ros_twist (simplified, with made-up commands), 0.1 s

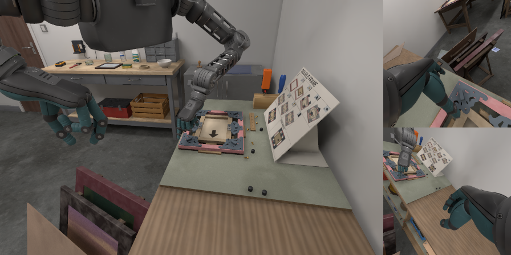R 381 -400 1193, 0 0 -100, 58 82 0, 25, tips 15 27 125, 24 67 126, 6 67 125, -10 40 66. L 243 23 945, -4 7 -100, 0 100 7, 72, tips 15 12 123, 15 -105 124, 6 -44 75, -10 -40 66. Base. Camera 748 -490 1392, -59 62 -52, 75 67 -5

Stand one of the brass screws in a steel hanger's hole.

right_twist: {linear: {x: 0.000, y: 0.000, z: 0.000}, angular: {x: 0.00, y: 0.00, z: 0.00}}
right_gripper: {position: 0.025}
right_thumb: {thumb_x: 0.000, thumb_y: 0.000, thumb_z: 0.000}
right_index: {index_x: 0.000, index_y: 0.000, index_z: 0.000}
right_middle: {middle_x: 0.000, middle_y: 0.000, middle_z: 0.000}
right_ring: {ring_x: 0.000, ring_y: 0.000, ring_z: 0.000}
left_twist: {linear: {x: 0.126, y: 0.051, z: 0.020}, angular: {x: -0.06, y: 0.10, z: 0.17}}
left_gripper: {position: 0.069}
left_thumb: {thumb_x: 0.002, thumb_y: -0.045, thumb_z: 0.006}
left_index: {index_x: 0.001, index_y: 0.022, index_z: 0.009}
left_middle: {middle_x: 0.000, middle_y: 0.000, middle_z: 0.000}
left_ring: {ring_x: 0.000, ring_y: 0.000, ring_z: 0.000}
cmd_vel: {linear: {x: 0.000, y: 0.000}, angular: {z: 0.00}}
